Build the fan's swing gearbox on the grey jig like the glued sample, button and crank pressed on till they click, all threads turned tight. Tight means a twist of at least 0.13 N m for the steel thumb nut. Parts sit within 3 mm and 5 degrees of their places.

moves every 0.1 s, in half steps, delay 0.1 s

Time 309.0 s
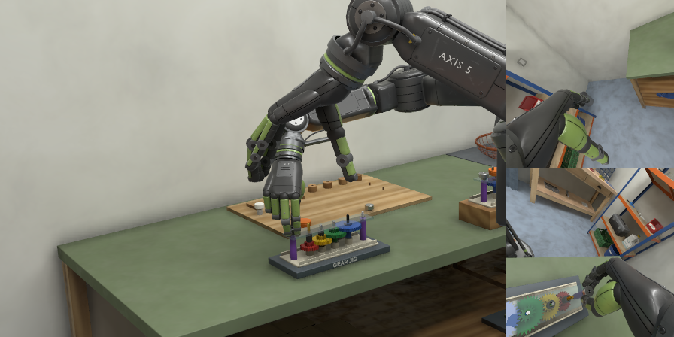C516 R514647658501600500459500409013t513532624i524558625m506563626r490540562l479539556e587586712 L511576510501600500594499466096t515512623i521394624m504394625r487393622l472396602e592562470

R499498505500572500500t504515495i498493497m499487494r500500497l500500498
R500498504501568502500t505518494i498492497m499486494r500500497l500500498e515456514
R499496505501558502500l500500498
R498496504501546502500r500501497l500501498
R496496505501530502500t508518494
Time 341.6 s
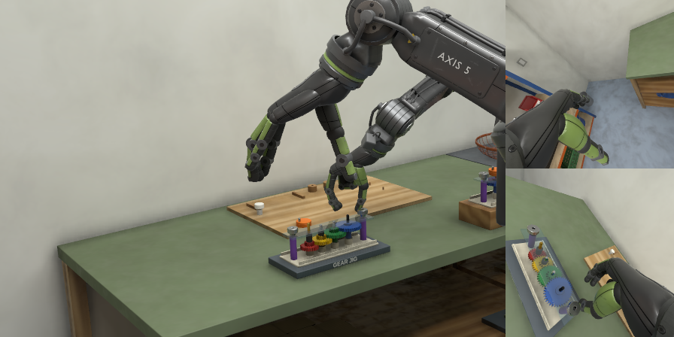C516 R547646688500600499413501550033t515524625i524572626m506572626r490540566l478540559e622579728 L511576511501600500594499466096t515512623i521394624m504394625r487393622l472396602e591562470

R526500470
R512500465t501498500
R503500475
R503498489
hold
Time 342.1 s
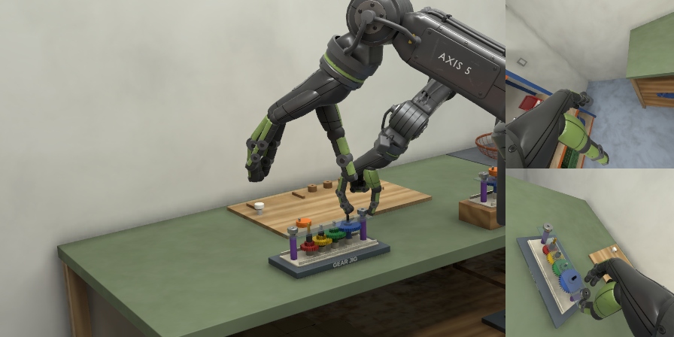C516 R551646681501600500413501550035t515522625i524572626m506572626r490540566l478540559e619580728 L510576510501600500594499466096t515512623i521394624m504394625r487393622l472396602e591562470

R503498501
hold
hold
R504502500t500502500i500499500m500499500
R508502498500496500500t500506499i500497500m500496499
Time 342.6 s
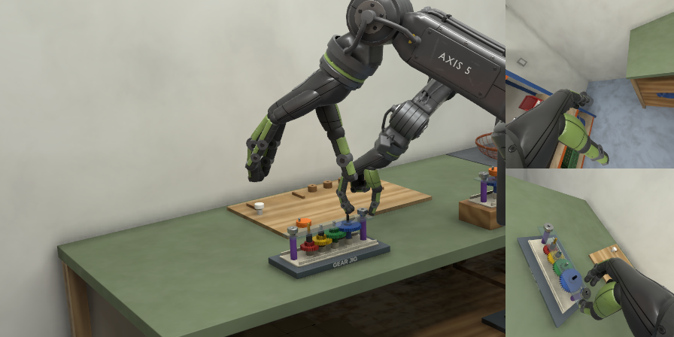C516 R551646681501600500413501550034t515522625i524572625m506572626r490540566l478540559e619580728 L510576510501600500594499466096t515512623i521394624m504394625r487393622l472396602e591562470

R510502497500470500500t500501500i500499500m500499500e532494506
R507500500500442500500i500499500m500499500e560490510
R505498501500428500500t500498500
R505500501500426500500
R504500502500428500500
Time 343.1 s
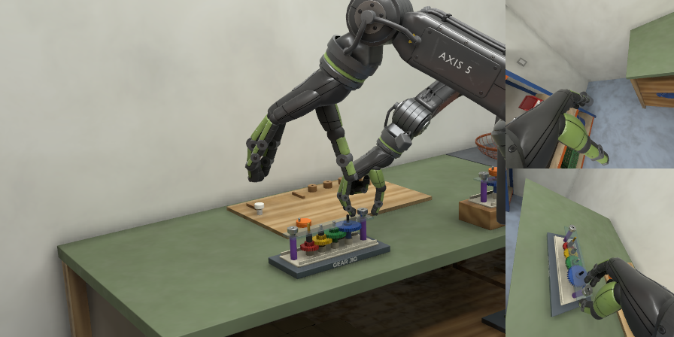C516 R553647680501600500400501496031t515524624i524570625m506570625r490540566l478540559e632578729 L511576511501600500594499466096t515512623i521394624m504394625r487393622l472396602e592562470

R502500503500430500500
R499500503498430501500
R499500503500434500500
R499500503500436500500e486488499
R501500502500436500500
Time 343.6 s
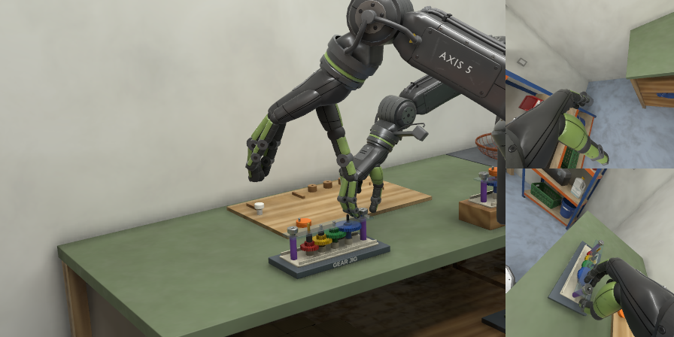C516 R552647681501600500417501444031t515523624i524570625m506570625r490540566l478540559e634576729 L511576511501600500594499466096t515512623i521394624m504394625r487393622l472396602e592562470

R500500500500434500500
R502500499500430500500
R502500499500426500500m500501500
R502500499500424500500e444502492
R502500499500424500500
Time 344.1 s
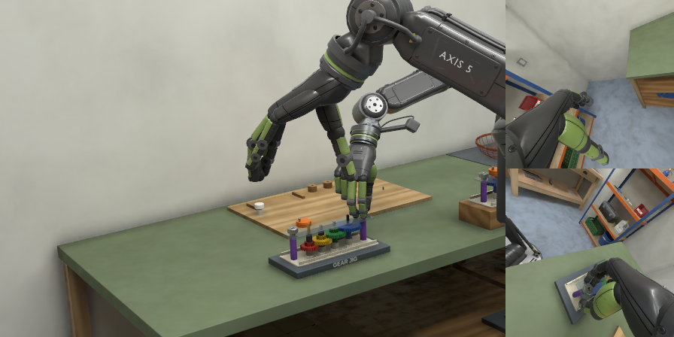C516 R552647681501600500475500403031t515524624i524570625m506570625r490540566l478540559e623577728 L511576511501600500594499466096t515512623i521394624m504394625r487393622l472396602e592562470

R502498499501426502500
R502498499501426502500
R500500500500426500500e432502480
R500500500500432500500
R502498499500446500500
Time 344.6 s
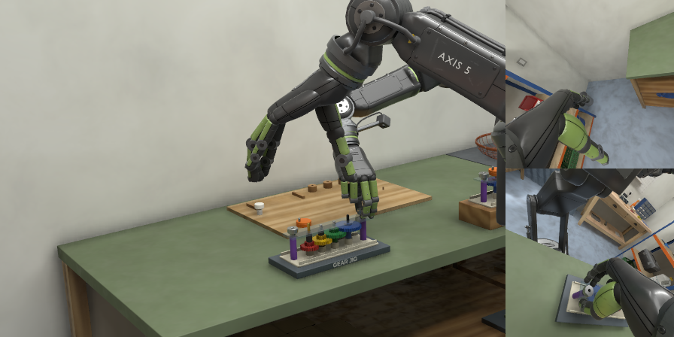C516 R552647680500600499535499406031t515524624i524570625m506570625r490540566l478540559e607578724 L510576511501600500594499466096t515512623i521394624m504394625r487393622l472396602e592562470

R503498498502464499500
R504498500503482501500
hold
hold
R503500501
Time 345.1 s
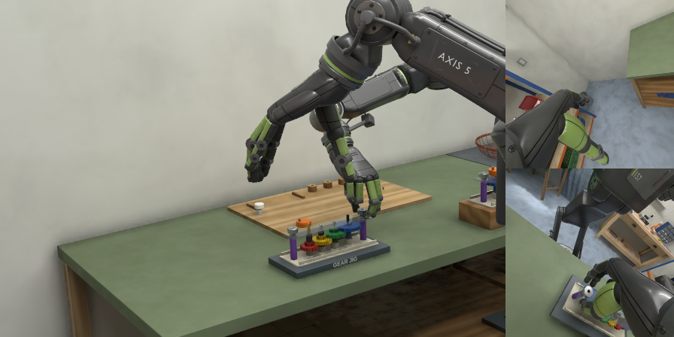C516 R552647680500600500550500414031t515524624i524570625m506570625r490540566l478540559e603578722 L510576511501600500594499466096t515512623i521394624m504394625r487393622l472396602e592562470

hold
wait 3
R502500499t500504500i500495500m500495500
R501500497
R501498497500502500500t500504500i500494500m500495500
Rt500504500i500499500m500495500
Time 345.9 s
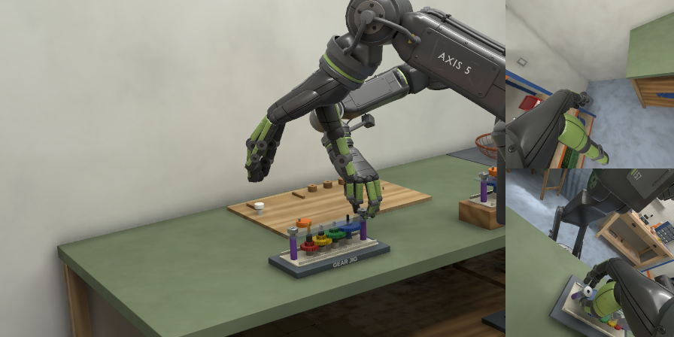C516 R552647679500600500550500413023t515527624i524566626m506565625r490540566l478540559e603578722 L510576510501600500594499466096t515512623i521394624m504394625r487393622l472396602e592562470

R501498502500504500500m500495500
R502498503498508501500t499499500m500495500
R503498501498512501500m500495500e512494504
R503500501500518500500m500495500
R501498502500526500500m500495500
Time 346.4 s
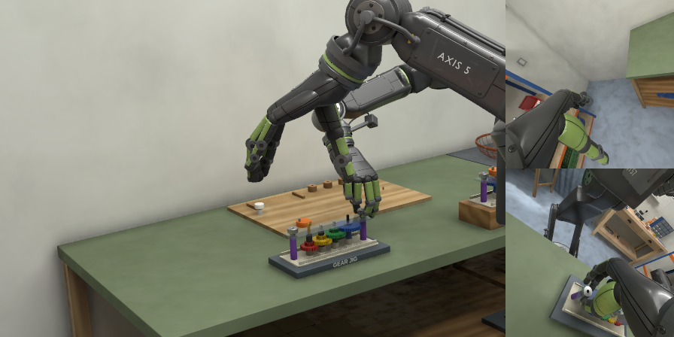C516 R552647679500600499541499409020t515527624i524566626m506558625r490540566l478540559e605578723 L510576511501600500594499466096t515512623i521394624m504394625r487393622l472396602e592562470

R502498503500534500500t500503499i500497499m500499499
R503500505500546500500t501511497i499494498m500496497r500501498l501500499
R503500505500554500500t502519494i499490497m499492495r500500497l501500497e549498515
R503498505498558501500t503521493i498490497m499489494
R504498502498558501500m499488495r500500497
